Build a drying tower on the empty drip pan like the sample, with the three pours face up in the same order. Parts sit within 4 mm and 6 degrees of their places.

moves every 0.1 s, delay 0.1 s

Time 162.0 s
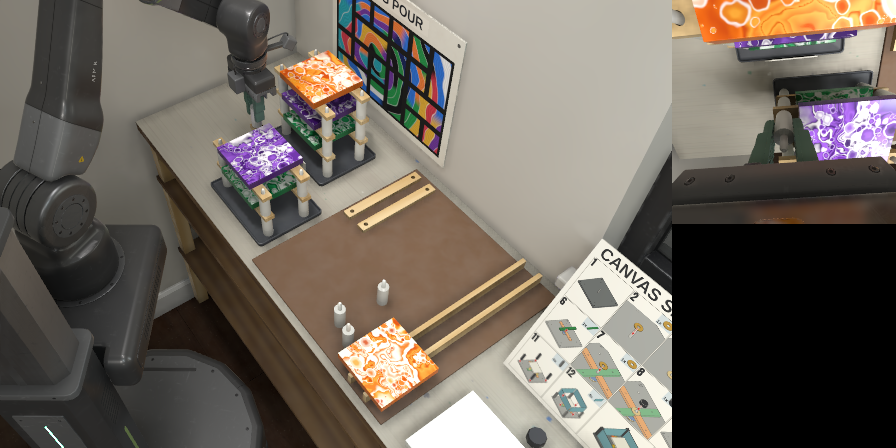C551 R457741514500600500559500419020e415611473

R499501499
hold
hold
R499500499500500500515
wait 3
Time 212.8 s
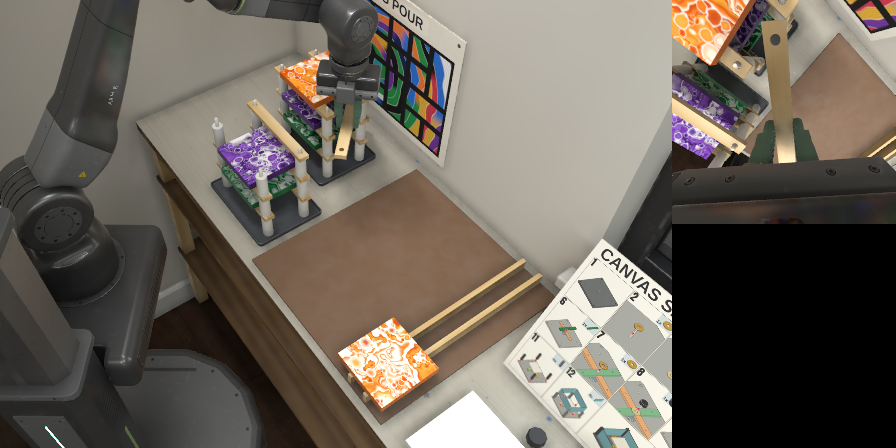C551 R502721489500600500600500492021e432610456

R465495495500481500500
R462499496500481500500
R460502496499482500500
R460503496500482500500
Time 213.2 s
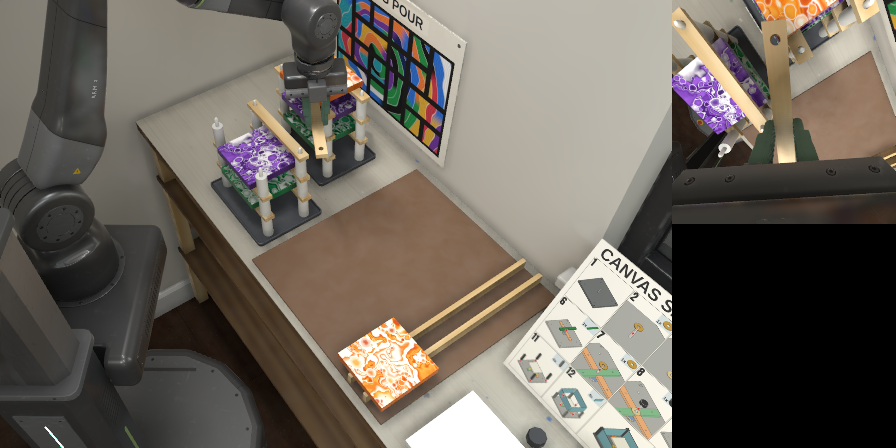C551 R486720487501600500598499520021e421604453

R460504495500482501500
R460505495500482501500
R461506496500482500500
R463505496500483500500
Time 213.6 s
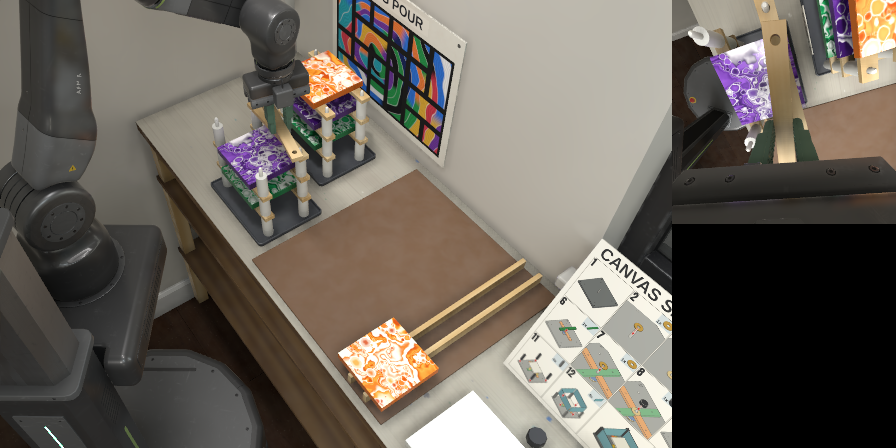C551 R468722485500600500588500547021e412600449

R472504496500487500500
R482503497500492500500
R491501499
R497500500500499501500
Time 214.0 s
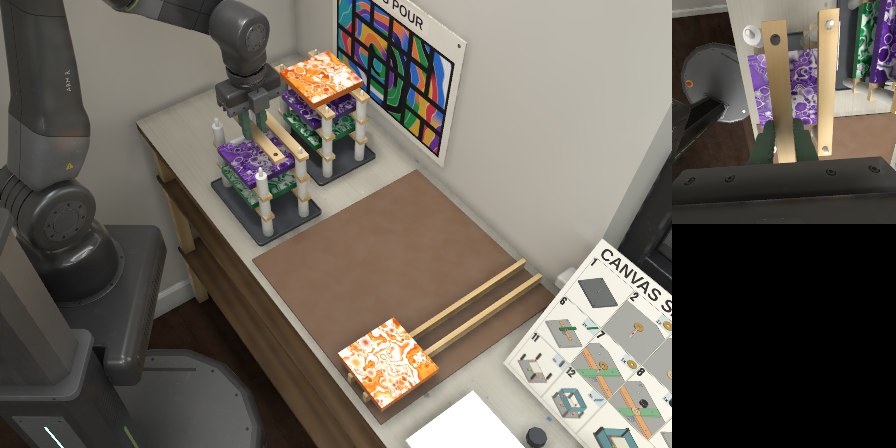C551 R460724484500600500581500558021e407598447

hold
hold
hold
hold
R489501497
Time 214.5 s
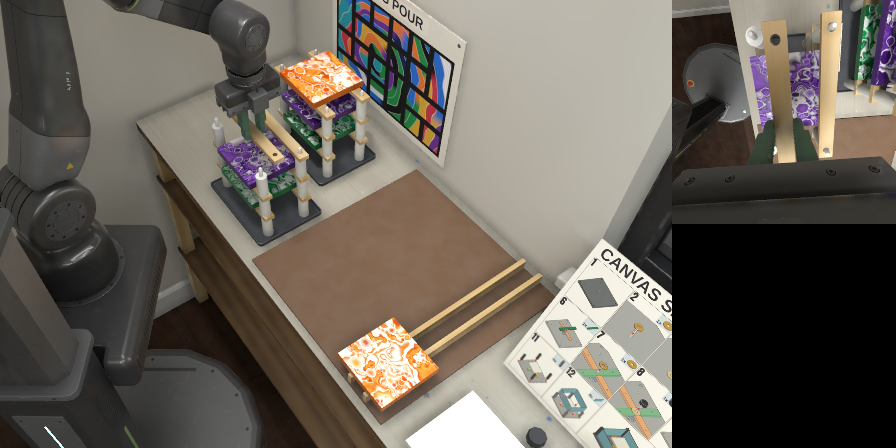C551 R460724484500600500581500559021e407598448

R480504495500500499500
R480508495
R487511497
R494514499
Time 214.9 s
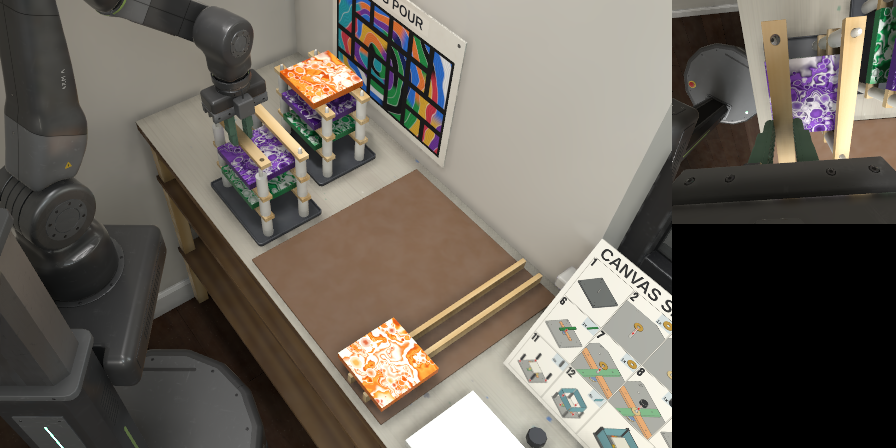C551 R453727483501600500581500559021e405598447

R498515499
R499514500
R499511500
R499506499
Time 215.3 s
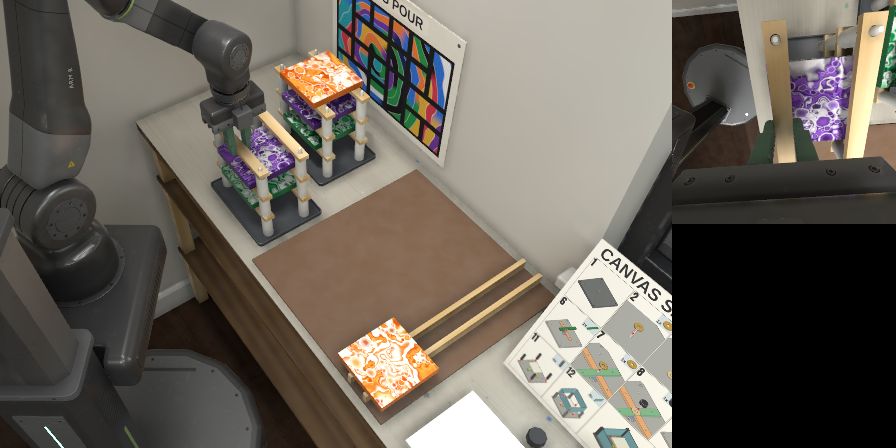C551 R452734483500600500581500559021e408600452

hold
hold
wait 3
R500501500
hold
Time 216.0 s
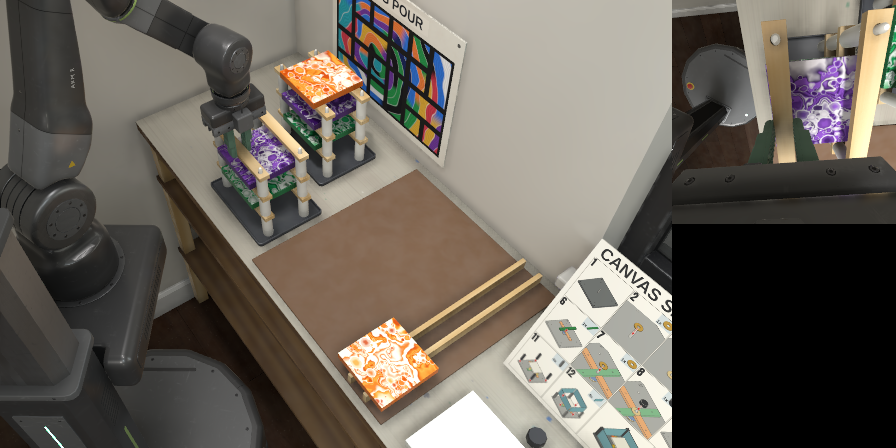C551 R452734482500600500581500559021e408600452

hold
R499501500500500500515
hold
hold
hold
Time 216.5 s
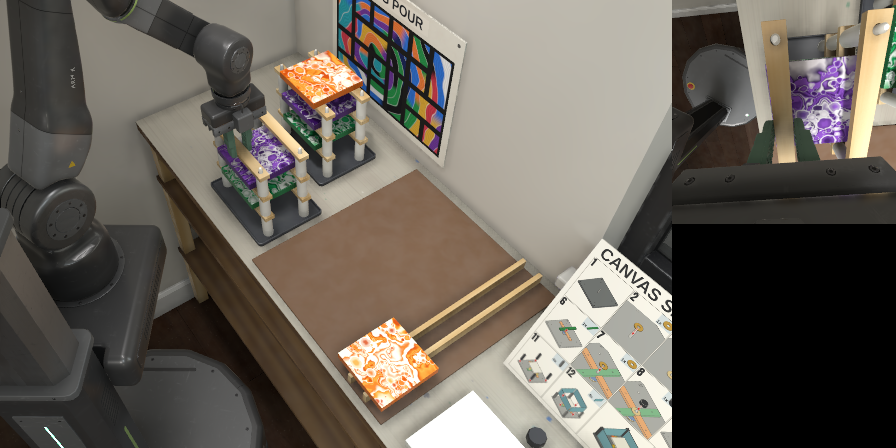C551 R452734483500600500581500559036e409600452

hold
hold
R500485498500501499528
R502472496500502498500
R508472488499505495500
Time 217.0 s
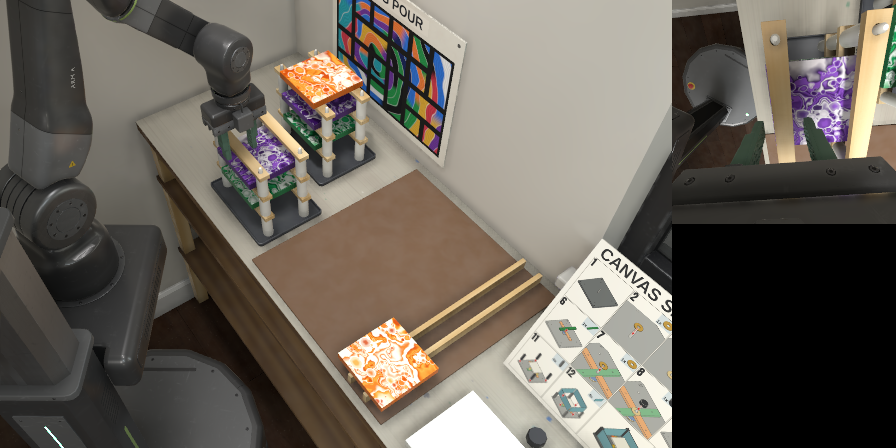C551 R453730482501600500582499558064e405598447

R516479480498509491500
R520483475498512488500
R522485473498513487500
R522490472498513487500
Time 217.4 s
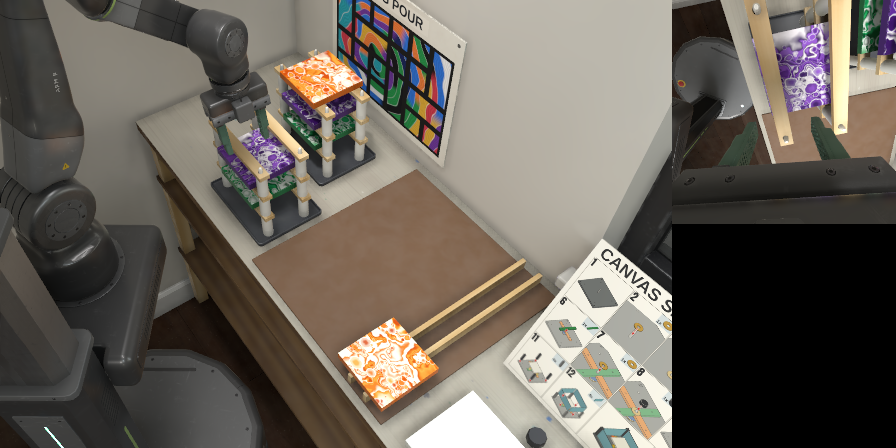C551 R460721473515599497588488546064e400595439

R522496472498513487500
R522503472497513487500
R522508472497514486500
R521514473497514486500
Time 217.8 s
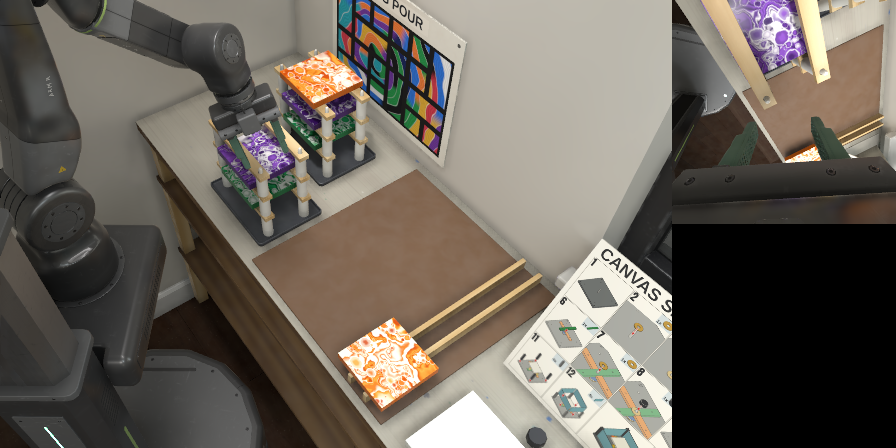C551 R470720461532594488592472528064e402595438

R521518473498513486500
R520520473498513487500
R519520473498513487500
R519520474498513487500
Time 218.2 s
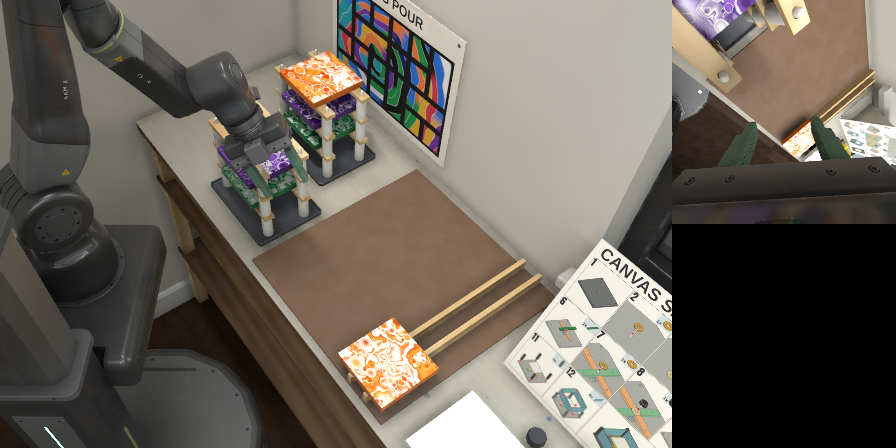C551 R480728449547585477588454510064e417600442

R519519474498513486500
R519519474498513486500
R519519474498513486500
R520518473498513487500
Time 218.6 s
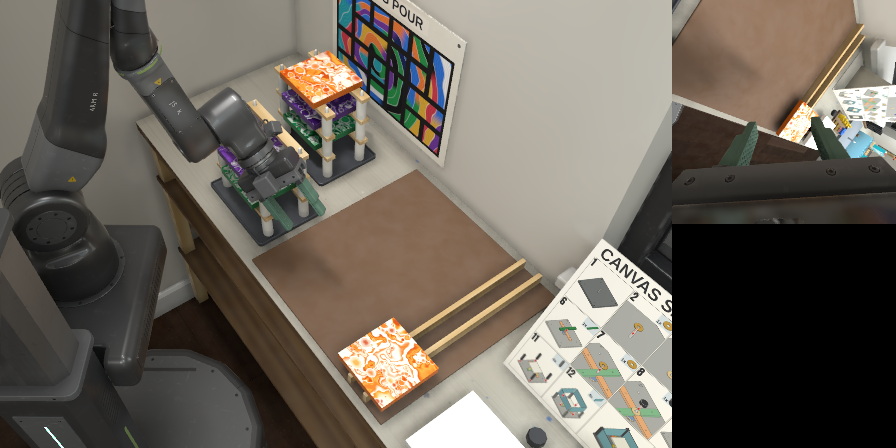C551 R488737437557574464578438495064e437609444

R519517473498513487500
R518518472498513486500
R518518473498513486500
R518517473498513487500
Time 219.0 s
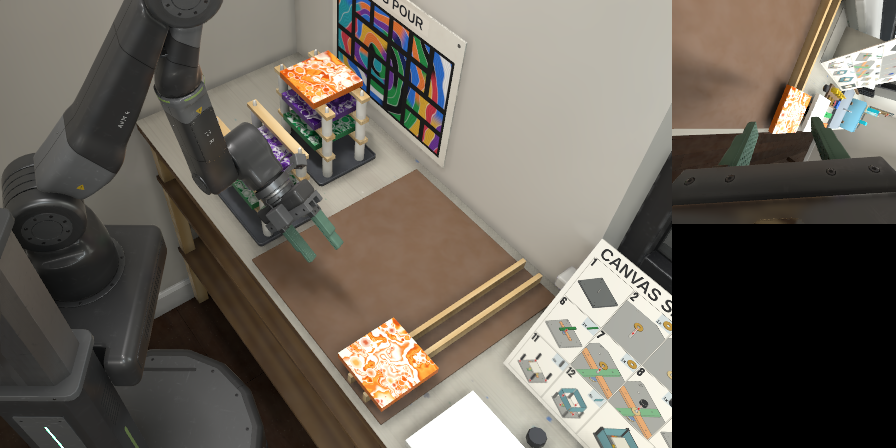C551 R497746425562560450562423483064e456622444

R517517472498514487500
R517517472498514487500
R517517473498513487500
R516516473498513487500
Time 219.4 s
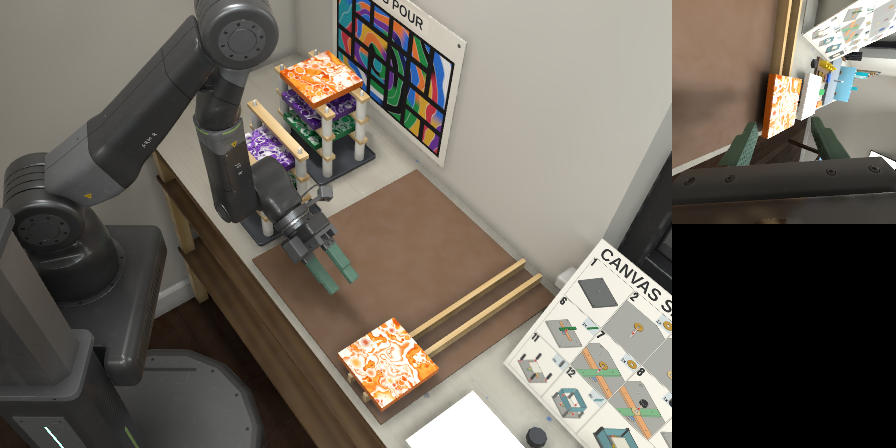C551 R506754412560547435541412475064e470638442

R515515475498512488500
R511512481498509491500
R507507488499506494500
R503502494499503497500
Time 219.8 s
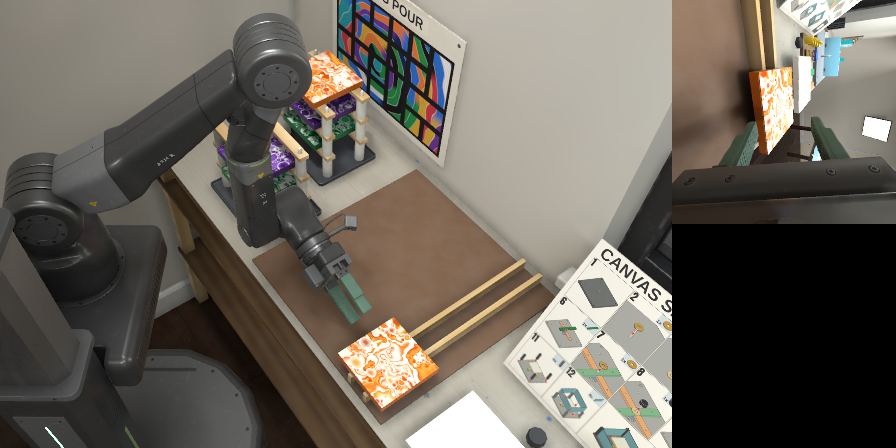C551 R512760403556536425522407472064e478649439

R500500499
hold
hold
hold
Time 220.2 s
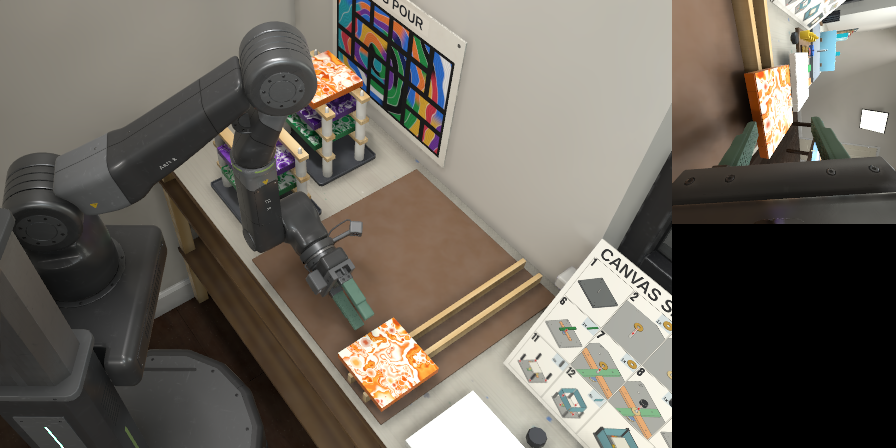C551 R513760402555534424520406472064e478650439

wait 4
R503507495
R506515490
R508515486
R510510485
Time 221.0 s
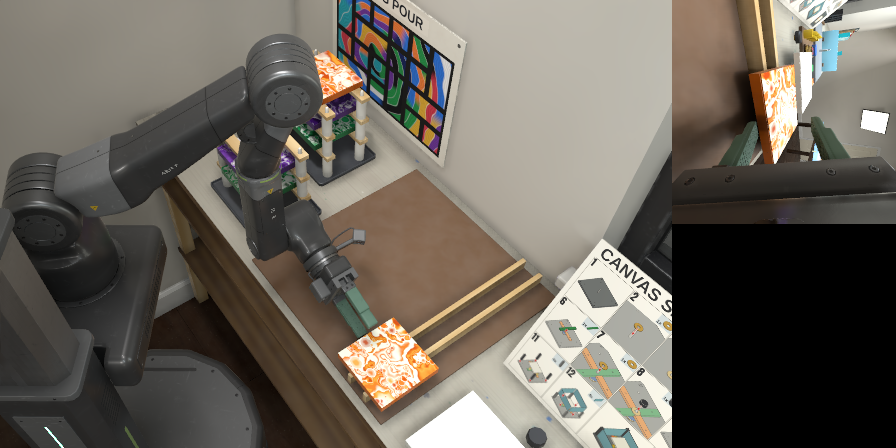C551 R515765398555534424520406472064e481655435

R508507486
R506504490
R503502495
hold
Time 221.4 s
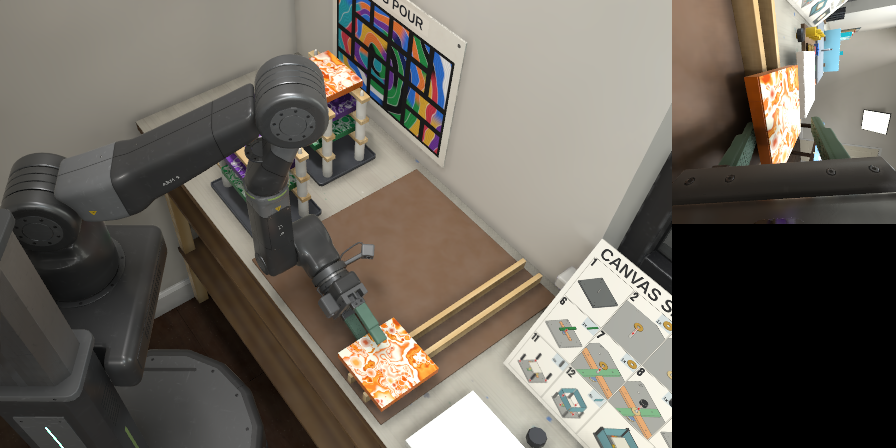C551 R518767393555534424520406472064e483657430

hold
hold
R499499500500500500497
hold
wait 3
